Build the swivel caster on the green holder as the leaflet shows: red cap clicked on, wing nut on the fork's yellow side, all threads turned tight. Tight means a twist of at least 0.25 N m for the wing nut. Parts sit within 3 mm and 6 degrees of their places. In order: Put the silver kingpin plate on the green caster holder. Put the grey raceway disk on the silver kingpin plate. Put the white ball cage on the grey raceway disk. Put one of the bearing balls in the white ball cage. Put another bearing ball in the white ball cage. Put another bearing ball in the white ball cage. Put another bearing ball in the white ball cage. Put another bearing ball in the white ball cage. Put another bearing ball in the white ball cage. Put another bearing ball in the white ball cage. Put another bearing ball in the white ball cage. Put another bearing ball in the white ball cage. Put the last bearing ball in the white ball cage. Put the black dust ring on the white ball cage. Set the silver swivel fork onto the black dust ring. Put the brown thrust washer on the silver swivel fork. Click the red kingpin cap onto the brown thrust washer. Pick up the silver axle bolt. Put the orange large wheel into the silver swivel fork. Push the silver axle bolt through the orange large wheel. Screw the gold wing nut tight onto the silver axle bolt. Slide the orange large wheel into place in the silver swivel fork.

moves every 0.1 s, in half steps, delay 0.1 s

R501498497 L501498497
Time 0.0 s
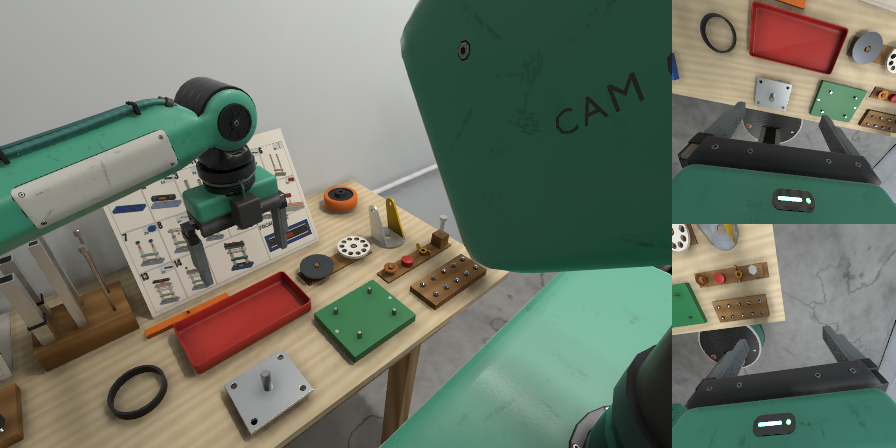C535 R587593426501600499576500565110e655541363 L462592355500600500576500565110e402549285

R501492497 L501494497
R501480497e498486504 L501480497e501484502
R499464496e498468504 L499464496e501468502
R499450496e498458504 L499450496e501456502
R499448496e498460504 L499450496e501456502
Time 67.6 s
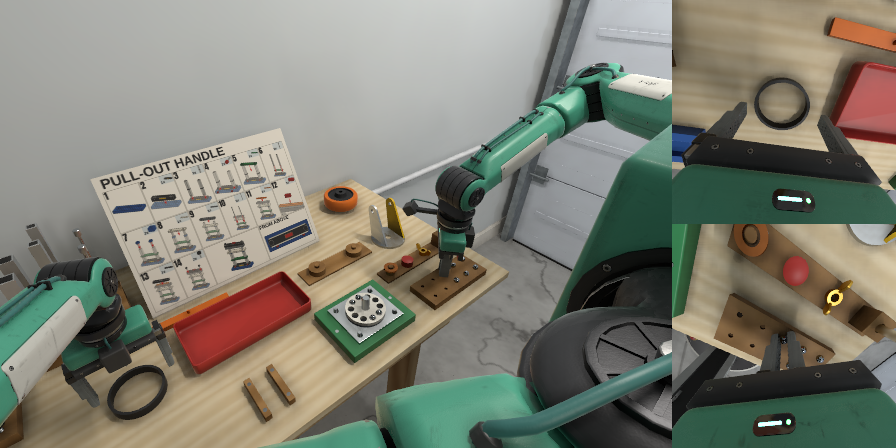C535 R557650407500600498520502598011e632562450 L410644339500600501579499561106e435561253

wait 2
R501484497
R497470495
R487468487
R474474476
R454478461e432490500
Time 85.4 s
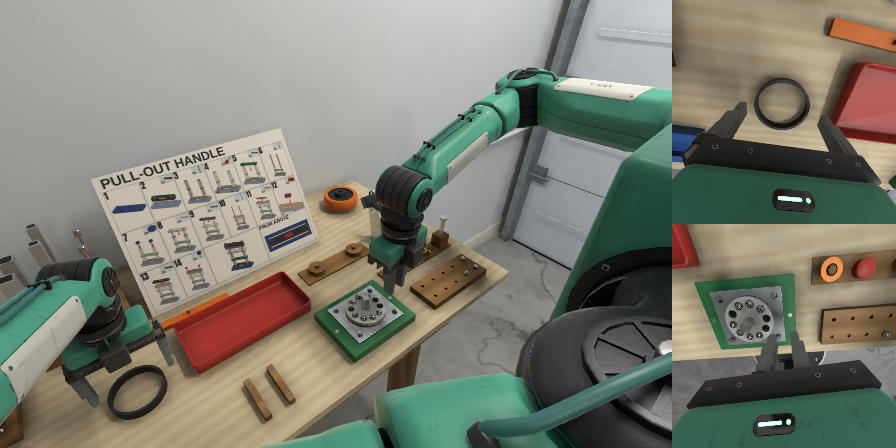C535 R530637385500600498573501568020e600562446 L410644339500600501579499561106e435561253

R595514547
R596516549501500497500e604494519
R597516550e607492512
R593514548e611490507
R590512548
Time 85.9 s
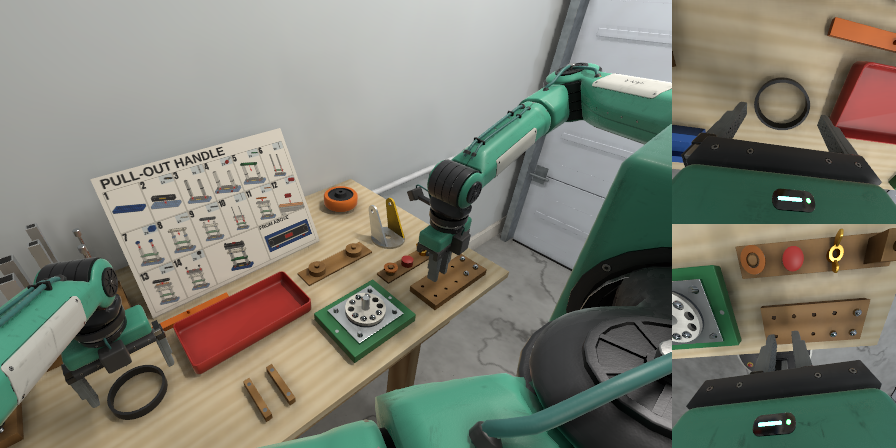C535 R554641397500600498573501568023e629561450 L410644339500600501579499561106e435561253

R577510539
R558508528
R533506516
R514502507
hold
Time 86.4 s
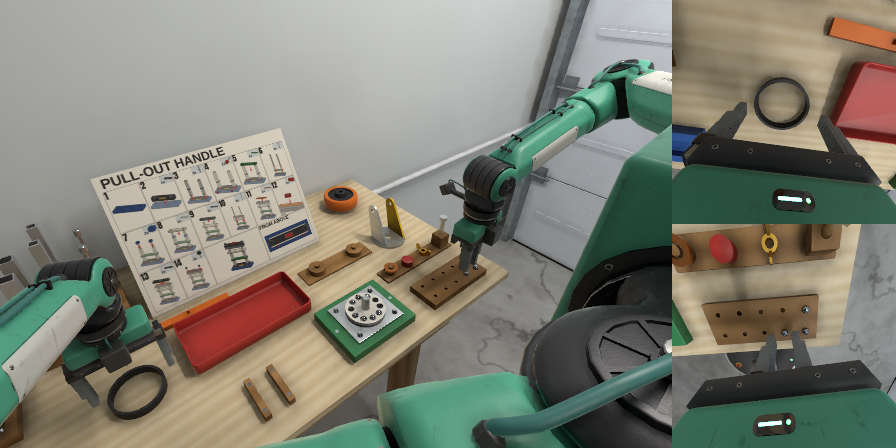C535 R569644405500600498573501568023e646560449 L410643339500600501579499561106e435561254

hold
hold
hold
R501512497
R499524496
R501530497
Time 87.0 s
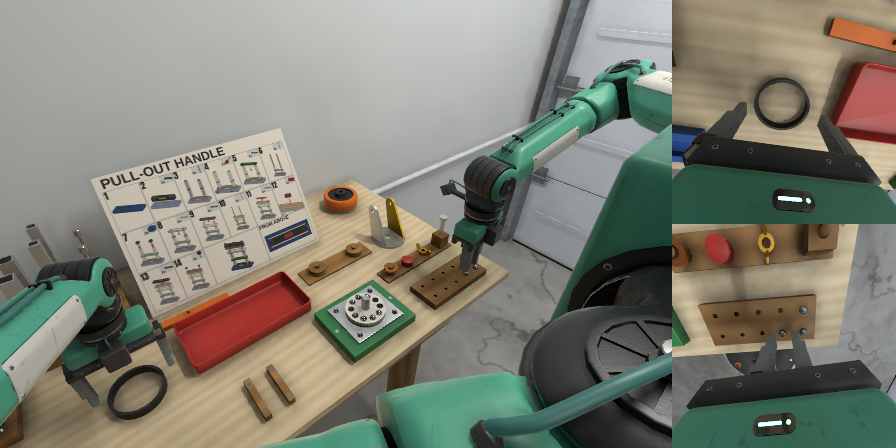C535 R569644405501600498573501568023e646561449 L410644339500600501579499561106e435561254

R502526499
R502516499
hold
hold
R502498499500500500477
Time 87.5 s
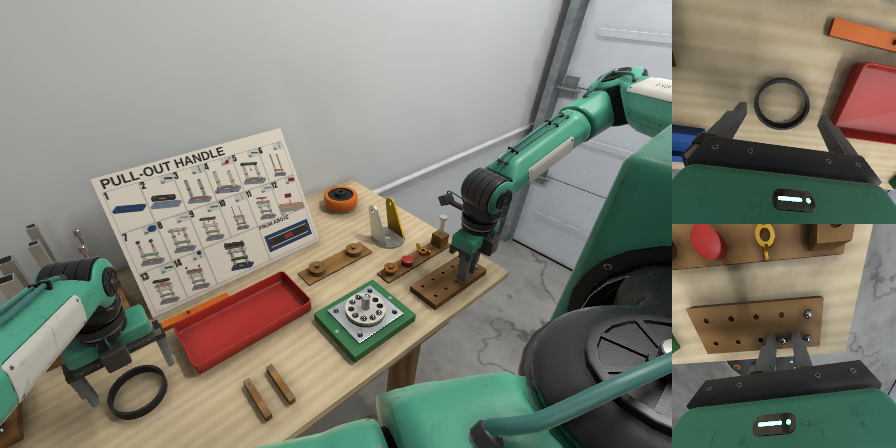C535 R569650405501600498573501568023e644564449 L410644339500600501579499561106e435561254

hold
hold
hold
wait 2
R502482499
R499468498e501478504
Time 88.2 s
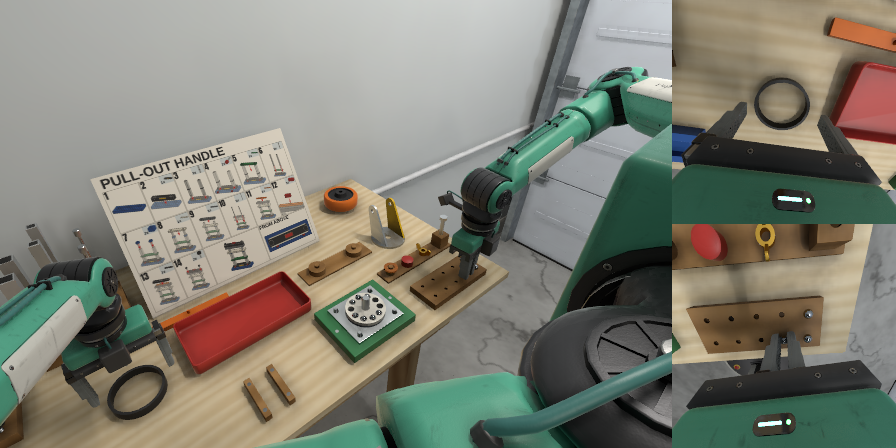C535 R569650404501600498573501568011e644564449 L410644339500600501579499561106e435561254

R489464495
R478472489
R455478477
R434482470
R417482462
